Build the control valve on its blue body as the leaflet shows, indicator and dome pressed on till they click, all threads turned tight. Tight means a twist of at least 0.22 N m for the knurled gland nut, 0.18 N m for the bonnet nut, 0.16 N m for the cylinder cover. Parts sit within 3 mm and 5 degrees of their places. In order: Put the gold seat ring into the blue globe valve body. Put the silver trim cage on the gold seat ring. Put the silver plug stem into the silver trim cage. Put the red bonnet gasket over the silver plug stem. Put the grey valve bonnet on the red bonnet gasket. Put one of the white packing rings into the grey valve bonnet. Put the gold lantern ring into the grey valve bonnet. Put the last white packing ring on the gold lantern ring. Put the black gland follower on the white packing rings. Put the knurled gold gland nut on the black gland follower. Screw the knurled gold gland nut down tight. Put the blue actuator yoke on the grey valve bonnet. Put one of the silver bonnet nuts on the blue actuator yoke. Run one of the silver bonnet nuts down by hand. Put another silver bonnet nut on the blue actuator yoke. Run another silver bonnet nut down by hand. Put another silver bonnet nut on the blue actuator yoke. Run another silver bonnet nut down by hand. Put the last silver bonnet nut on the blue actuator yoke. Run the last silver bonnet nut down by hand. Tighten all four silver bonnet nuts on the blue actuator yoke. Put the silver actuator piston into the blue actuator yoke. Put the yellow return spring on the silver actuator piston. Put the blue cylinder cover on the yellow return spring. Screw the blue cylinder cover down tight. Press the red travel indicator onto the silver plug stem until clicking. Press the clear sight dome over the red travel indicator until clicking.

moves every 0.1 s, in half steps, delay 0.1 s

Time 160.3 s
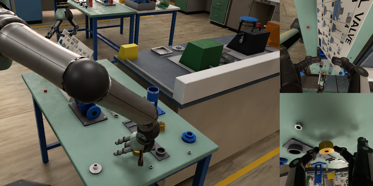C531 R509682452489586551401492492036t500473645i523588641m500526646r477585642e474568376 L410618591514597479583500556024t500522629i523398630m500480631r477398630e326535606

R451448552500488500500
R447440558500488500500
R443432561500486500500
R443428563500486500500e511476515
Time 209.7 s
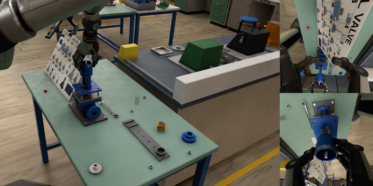C531 R445628525482595526416499446052t500464644i523525646m500534646r477524647e482525441 L410618592514597479583500556024t500522629i523398630m500480631r477398630e326535606

R498498498500498500500
R498504498
R500508498
R500508496500500502500
R500506496
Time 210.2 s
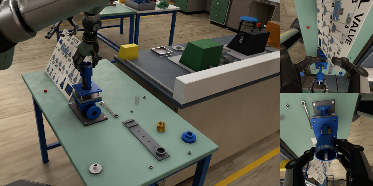C531 R445630525482595526416499446052t500464644i523525646m500534646r477524647e482526442 L410618592514597479583500556024t500522629i523398630m500480631r477398630e326535606

R500506496t500531491i500480493r500484495
R498506498
R498508498
R500508498
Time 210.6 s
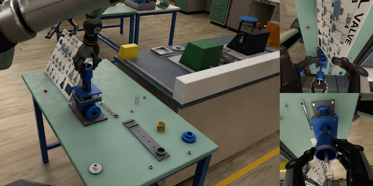C531 R445632525481595526416498445052t500464644i523525646m500534646r477524647e483528443 L410618592514597479583500556024t500522629i523398630m500480631r477398630e326535606

R500506496
R500506496
R498508496
R498508496
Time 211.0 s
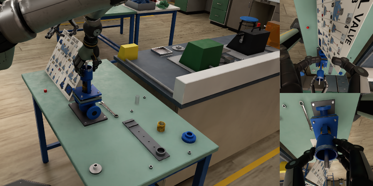C531 R445634525481595526416498446052t500464644i523525646m500534646r477524647e483529443 L410618592514597479583500556024t500522629i523398630m500480631r477398630e326535606

R500506496
R500504498
hold
R500496496
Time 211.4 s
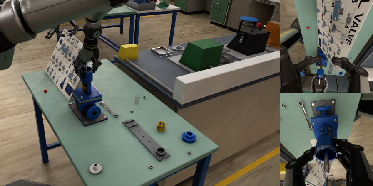C531 R445636525481595526416498445052t500464644i523525646m500534646r477524647e483530444 L410618592514597479583500556024t500522629i523398630m500480631r477398630e326535606

hold
hold
hold
hold
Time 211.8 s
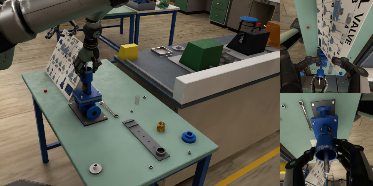C531 R445636525481595526416498445052t500464644i523525646m500534646r477524647e483530444 L410618592514597479583500556024t500522629i523398630m500480631r477398630e326535606

hold
R498500498t500528494
Rt500521496i500494499m500486498r500495499
Rt500505503i500514504m500502503r500518504
Rt500483506i500547501m500523504r500549500
Rt500465502i500569487m500532501r500572484
Rt500461498i500563479m500534497r500561479
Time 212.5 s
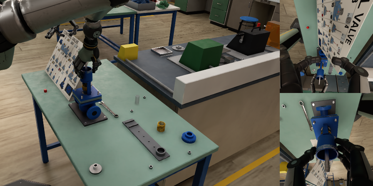C531 R446636525481595526416498446054t500465646i523531649m500537648r477531649e483530444 L410618592514597479583500556024t500522629i523398630m500480631r477398630e326535606

Ri500538480
Ri500515489r500515490
Ri500506495m500505499r500506495
R500498496t500497499m500500499
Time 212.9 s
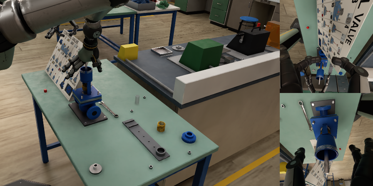C531 R445636525481595526416498446126t500428646i523600631m500572647r477600631e483531444 L410618592514597479583500556024t500522629i523398630m500480631r477398630e326535606

R507478488t500502499m500495500
R515452475t500507499m500491500
R524446459t500510499m500490500
R531452447t500510499m500490500
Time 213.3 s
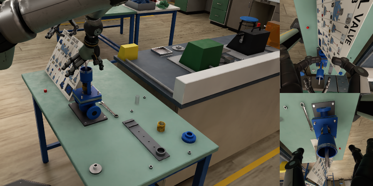C531 R446633524481595526416498446125t500427646i523602629m500570647r477602629e483528440 L410618592514597479583500556024t500522629i523398630m500480631r477398630e326535606

R547474440500504500500t500509500m500489500e499488428
R563500433498512500500t500508500m500489500e502502426
R573528437496522498500t500507500m500488500e507520438
R573550447496528498500t500507500m500488500e512540453
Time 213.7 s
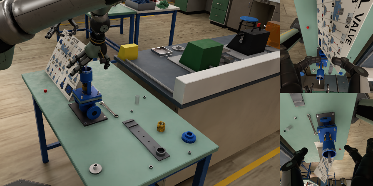C531 R456625512482595526415498448101t500438645i523602629m500557647r477602629e484525423 L410618591514597479583500556024t500522629i523398630m500480631r477398630e326535606

R572564453496530498500t500507499m500488495e518562459
R572570457494532498500t500507500m500488491
R572572461494532498500t500508500m500489487e513560479
R570572461496532498500t500509499m500490488e509560478
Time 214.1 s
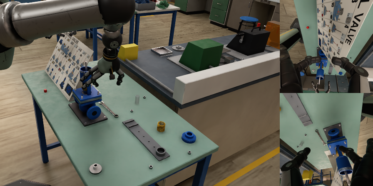C531 R474639501489596526405498470076t500447645i523602629m500540643r477602629e487536413 L410618591514597479583500556024t500522629i523398630m500480631r477398630e326535606

R570570461496532498500t500510495m500490492e507552482
R572568461496532498500t500510492m500490496e506548490
R572566461494532498500t500509489m500491499e505554486
R574566459494532498500t500509487m500494499
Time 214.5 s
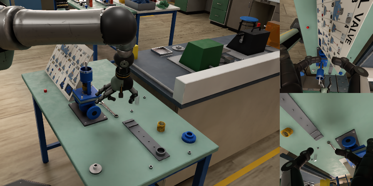C531 R490654493496597525400498494053t500457642i523602629m500528631r477602629e488548409 L410618591514597479583500556024t500522629i523398630m500480631r477398630e326535606

R576562458496532500500t500510490m500495500
R576556458496532500500t500509494
R574556454496530500500t500508498
R576552456496530500500t500506500
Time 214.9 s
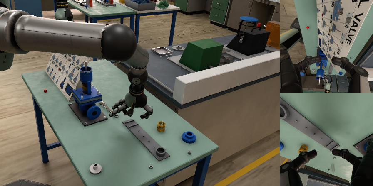C531 R508669484501598521402498518034t500469629i523602629m500521631r477602629e489558407 L410618591514597479583500556024t500522629i523398630m500480631r477398630e326535606

R568544459496526500500t500507501
R556536467496522500500t500504500i500500501m500495498r500500501e501516520
R539524476498516498500t500500501i500501500m500500499
R523512485498510498500t500501500m500501500
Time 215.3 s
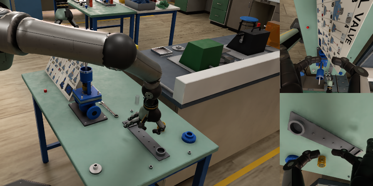C531 R523679476504598518407497537026t500476629i523602629m500520631r477603629e489563410 L410618591514597479583500556024t500522629i523398630m500480631r477398630e326535606

R508506490t500502500
Rm500501501
R500498500i500501499
hold
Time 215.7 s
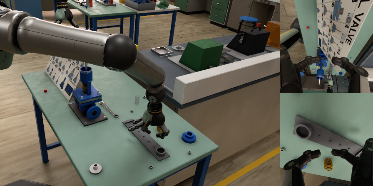C531 R526682474506598516409498542025t500477629i523601630m500520630r477602630e489564411 L410618591514597479583500556024t500522629i523398630m500480631r477398630e326535606

hold
B503496500
B510486500
B519473500
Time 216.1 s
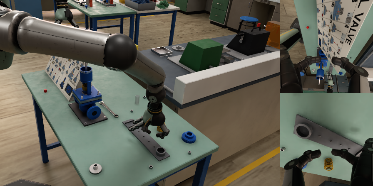C531 R527681474506598516409499542024t500478629i523601630m500520631r477602630e490565411 L410618591514597479583500556024t500522629i523398630m500480631r477398630e326535606

B527463500
R508508492502502502500 B532457500
B533455499
B532456499
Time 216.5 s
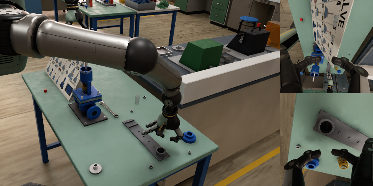C531 R545682468506598517409498542024t500478629i523601630m500520631r477602630e507565405 L428618585514597479583500556024t500522629i523398630m500480631r477398630e344534600

Rr500500499 B527463500
B520472500
Rr500501499 B512483500
hold
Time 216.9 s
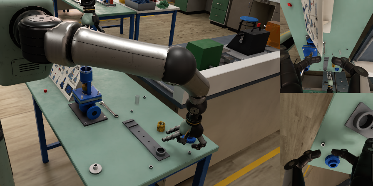C531 R564682460505598517409498542024t500478629i523601630m500520631r477601630e526564397 L448618577514597479583500556024t500522629i523398630m500480631r477398630e363535592

hold
hold
hold
hold
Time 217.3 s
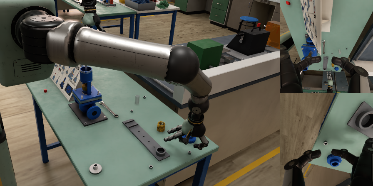C531 R565681460506598517409498542024t500478629i523601630m500520631r477603629e528564396 L448618578514597479583500556024t500522629i523398630m500480631r477398630e364535592

hold
hold
hold
hold
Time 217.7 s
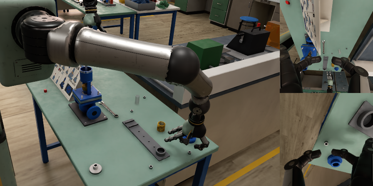C531 R566682460506598517409498542024t500478629i523601630m500520631r477603629e528565396 L449618577514597479583500556024t500522629i523398630m500480631r477398630e365535592

hold
L541498478504530502500
L584500456510560504500
L605506443512570505500
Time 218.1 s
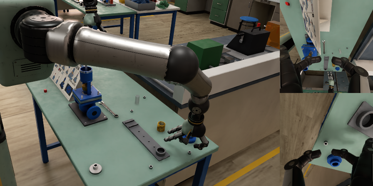C531 R565681460506598517409498542024t500478629i523601630m500520631r477603629e528565396 L452618576512597478587500549024t500522629i523398630m500480631r477398630e370533592

L601514443510570502500e654464459
L583534446510570500500
L566554451512570499500
L550576454512570497500e606534467
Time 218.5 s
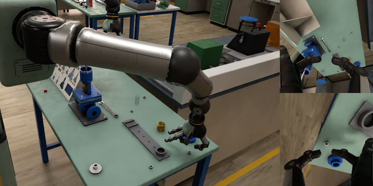C531 R566682460506598517409498542024t500478629i523601630m500520631r477603629e528565396 L473623564498599484600501497024t500522629i523398630m500480631r477398630e403525584

L540588458510570494500e590546470
L534596460510570494500e582550468
L532596459510570492500e571560471
L532594457508564492500e566562469
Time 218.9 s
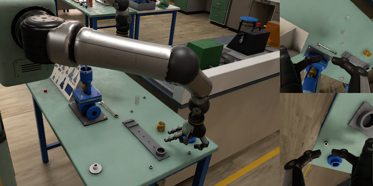C531 R565682460506598517409498542024t500478629i523601630m500520631r477603629e528565396 L483639556494600493587501451024t500522629i523398630m500480631r477398630e424532577

L532592457506554492500
L536592456504540494500
L536590456502528494500
L538588456502516496500e548582458
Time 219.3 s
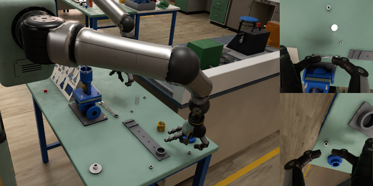C531 R565682460506598517409498542024t500478629i523601630m500520631r477603629e528565396 L492663545497600501555502416024t500522629i523398630m500480631r477398630e438545569

L538584458502508496500e542588456
L532574461
L525556471
L517538481
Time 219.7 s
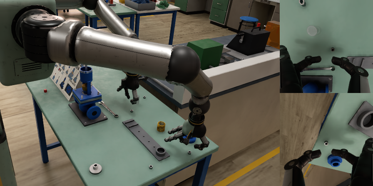C531 R566682460506598517409498542024t500478629i523601630m500520631r477603629e528564396 L500679536499600502547502412024t500522629i523398630m500480631r477398630e448562559

L509522488
L502508494
hold
L498498502500500500500
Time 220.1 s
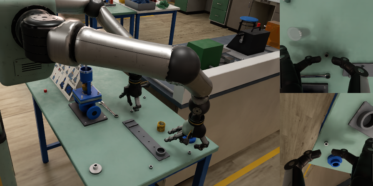C531 R566682460506598517409498542024t500478629i523601630m500520631r477603629e528564396 L504687532499600502547502412024t500522629i523398630m500480631r477398630e450567554

hold
hold
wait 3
L496498502
hold
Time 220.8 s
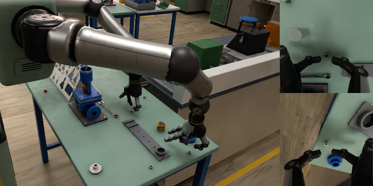C531 R566682460506598517409498542024t500478629i523601630m500520631r477603629e528564396 L504687532499600502547502412024t500522629i523398630m500480631r477398630e450567554

L496498502
hold
hold
L494514498
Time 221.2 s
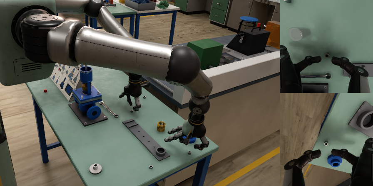C531 R565682460506598517409498542024t500478629i523601630m500520631r477603629e528564396 L504687532499600502547502412024t500522629i523398630m500480631r477398630e450567554

L492530496e498532494
L494530496e498538494
L496520500e498530496
L496512500
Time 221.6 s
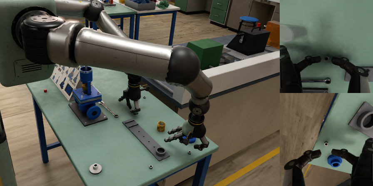C531 R566682460506598517409498542024t500478629i523601630m500520631r477603629e528565396 L503693532499600502547502412024t500522629i523398630m500480631r477398630e450572554

hold
L498500500
hold
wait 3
Lt500497500i500499499m500503500r500499499
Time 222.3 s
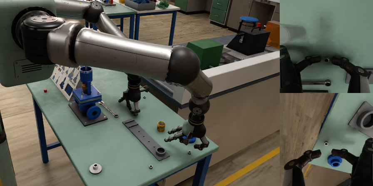C531 R566682460506598517409498542024t500478629i523601630m500520631r477603629e528565396 L503694532499600502547502412024t500522629i523398630m500480631r477398630e450574553

Lt500496500m500505500
Lt500496500
Lt500496500i500499499m500505500r500499499
Lt500497500m500505500
Lt500497500m500505500
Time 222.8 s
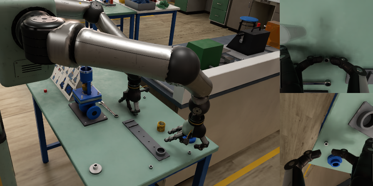C531 R566682460506598517409498542024t500478629i523601630m500520631r477603629e528565396 L503694532499600502547502412016t500518629i523399630m500485631r477399630e450574553

Lt500497500m500505500
Lt500499500m500501500
Lt500500499i500499499m500503498r500499499
Lt500498498i500503502m500505496r500503502
L496498500i500505504m500505497r500505504
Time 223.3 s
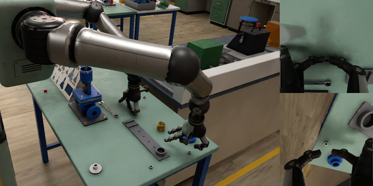C531 R566682460506598517409498542024t500478629i523601630m500520631r477603629e528565396 L503694532499600502547502412010t500516629i523399631m500488631r477399631e450574553

L496492500t500497499i500506505m500505498r500506505
L498484500i500504503r500504503
L498476500i500503502r500503502
L498474500m500505498
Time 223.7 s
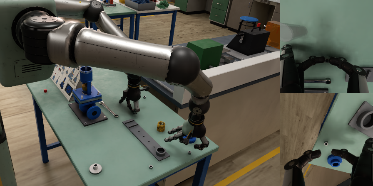C531 R566682460506598517409498542024t500478629i523601630m500520631r477603629e528565396 L503692532499600502547502412009t500516628i523407637m500489630r477407637e450573554

L498480500i500503502r500503502
L498490502i500504502r500504503
hold
Li500503502r500502501
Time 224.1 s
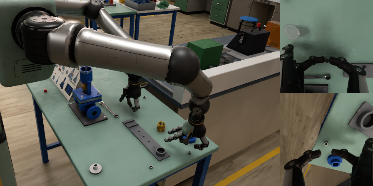C531 R565682460506598517409498542024t500478629i523601630m500520631r477603629e528565396 L503689532499600502547502412009t500516628i523410639m500489630r477409639e449570555

L496498500i500505503r500498499
hold
L490482510498492502500i500503501r500501500
L477456529498476502500i500501500r500501500
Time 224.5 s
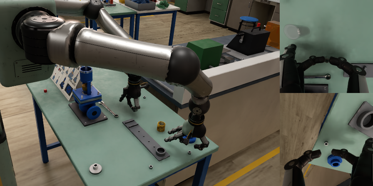C531 R566682460506598517409498542024t500478629i523601630m500520631r477603629e528565396 L503688532499600502548502412009t500516628i523416642m500489630r477409639e449570555

L468430541498464504500i500501500r500501501
L460416540498458506500i500502501r500503502
L450414532496456506500
L437422521496456504500r500501500
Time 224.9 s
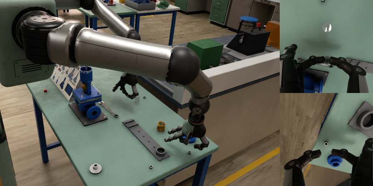C531 R565682460506598517409498542024t500478629i523601630m500520631r477603629e528565396 L496673540496600499570502429009t500516628i523417643m500489630r477412641e442562565

L423434512496456504500r500500499
L412448506496456506500r500501500
L402464501494456506500r500503502
L396474499494456504500r500504502
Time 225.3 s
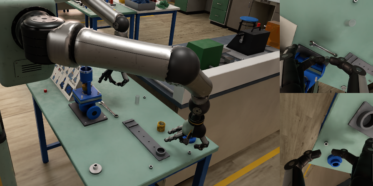C531 R565682460506598517409498542024t500478629i523601630m500520631r477603629e528565396 L478660542494600494590503456009t500516628i523418643m500489630r477414641e428555579

L394484497494456504500
L394490493494456504500e414506542
L408496492494462504500e424504532
L430502491496472502500
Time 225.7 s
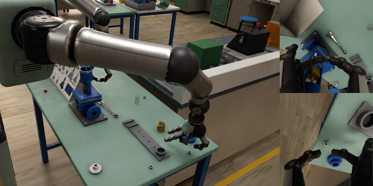C531 R565682460506598517409498542024t500478629i523601630m500520631r477603629e528565396 L459657541495599489599503484009t500516628i523418643m500489630r477418643e408556590

L458506490496484502500
L482508491498494502500
L494506496
hold
